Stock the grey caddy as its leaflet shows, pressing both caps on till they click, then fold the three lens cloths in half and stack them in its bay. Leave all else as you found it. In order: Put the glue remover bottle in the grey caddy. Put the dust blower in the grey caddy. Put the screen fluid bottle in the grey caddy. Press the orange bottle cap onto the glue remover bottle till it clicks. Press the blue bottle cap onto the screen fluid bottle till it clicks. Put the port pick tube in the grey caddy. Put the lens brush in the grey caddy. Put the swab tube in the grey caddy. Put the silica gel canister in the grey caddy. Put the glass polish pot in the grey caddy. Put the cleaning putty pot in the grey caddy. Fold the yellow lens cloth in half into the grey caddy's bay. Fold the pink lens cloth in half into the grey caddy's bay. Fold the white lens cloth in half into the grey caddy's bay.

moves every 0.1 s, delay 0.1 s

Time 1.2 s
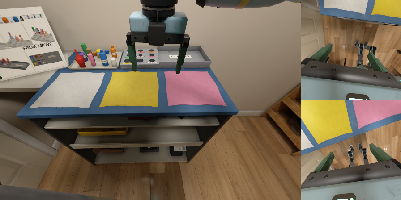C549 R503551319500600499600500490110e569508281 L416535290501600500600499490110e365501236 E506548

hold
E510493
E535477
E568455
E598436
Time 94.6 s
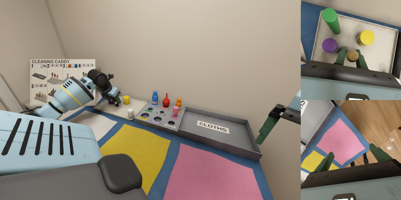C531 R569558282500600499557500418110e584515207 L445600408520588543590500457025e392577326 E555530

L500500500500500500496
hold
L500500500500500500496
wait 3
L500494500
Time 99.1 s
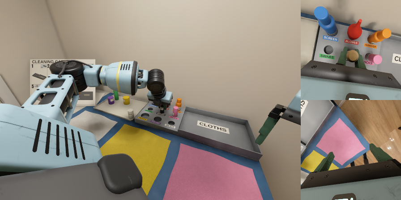C531 R569558282500600499557500418110e584515207 L515593384521587544590500457022e428537349 E555530

L500504500
L500505500
L500505500
L500504500
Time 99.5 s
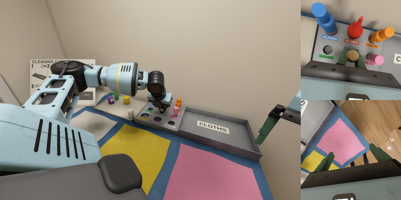C531 R569558282500600499557500418110e584515207 L515595384521587544590500457022e428537350 E555530

L500504500
L500503500
L500503500
hold
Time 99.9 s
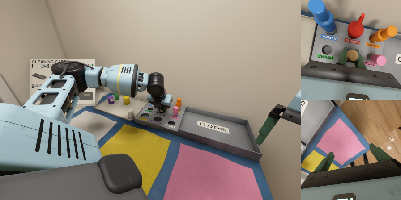C531 R569558282500600499557500418110e584515207 L515597384521587544590500457022e428538350 E555530

L500502500
hold
L500503500
L500503500500499500500
L500500500500500500500
hold
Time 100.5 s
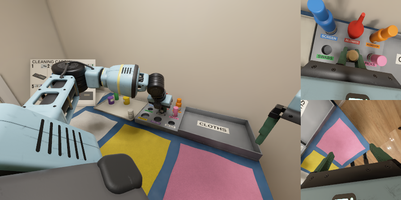C531 R569558282500600499557500418110e584515208 L515597384521587544590500457022e428538350 E555530

hold
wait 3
L500500500500499500522
hold
hold
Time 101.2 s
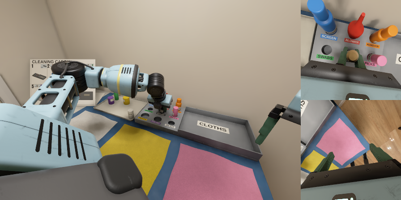C531 R569558282500600499557500418110e584515207 L515597384521587544590500457023e428538350 E555530

hold
hold
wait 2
L499494500500501500500
L499485500
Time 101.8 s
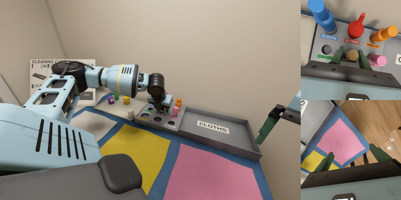C531 R569558282500600499557500418110e584515207 L515597384521587544590500457044e428538350 E555530

L500473500500501500500
L499464501
L493463504
L485467509499500501500
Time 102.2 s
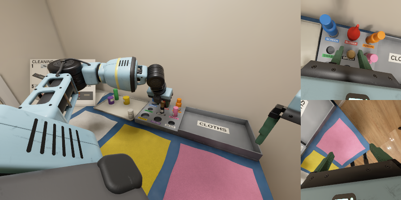C531 R569558282500600499557500418110e584515207 L515586384521587544590500456044e427535349 E555530

L475479516497500502500
L467492521496500502500
L464499523496499502500
L463500523497499502500
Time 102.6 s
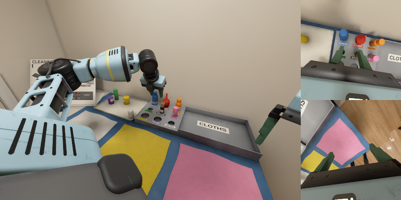C531 R569558282500600499557500418110e584515207 L504577390520589540590500456044e420537347 E555530

L464500523497500502500
L464500523497500502500
L463500523497500502500
L463500523497500502500
